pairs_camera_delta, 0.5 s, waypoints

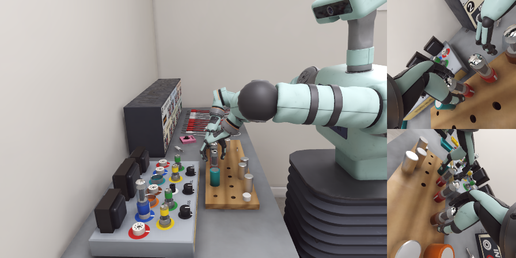R 84 62 1021, 3 94 35, -54 31 -78, 52, tips 13 7 105, 18 71 105, 3 72 106. L 75 103 889, 3 94 35, 100 -4 3, 46, tips 13 -10 104, 18 -68 106, 3 -68 105. Base. Camera 494, -3 -94 -35

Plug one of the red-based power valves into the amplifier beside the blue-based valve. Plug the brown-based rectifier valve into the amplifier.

R: position x=-1 y=-1 z=-1 grip=-13 thumb thumb_x=+0 thumb_y=+6 thumb_z=+0 index index_x=+0 index_y=-7 index_z=+0 middle middle_x=+0 middle_y=-9 middle_z=-1 | L: position x=+0 y=-1 z=+0 grip=-14 thumb thumb_x=+0 thumb_y=-8 thumb_z=+0 index index_x=+0 index_y=+8 index_z=+0 middle middle_x=+0 middle_y=+7 middle_z=+0 | base forward=+0 left=+0 turn_left=+0.0
